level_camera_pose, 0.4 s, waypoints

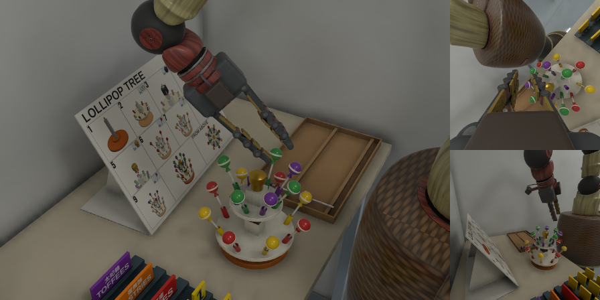R 82 508 709, 66 75 -7, -74 64 -21, 32. Base. Camera 788, 0 59 81, 100 0 0
R521627427566575493426564479032 B500500500

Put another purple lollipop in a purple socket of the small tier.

R528628438568573488431568523032
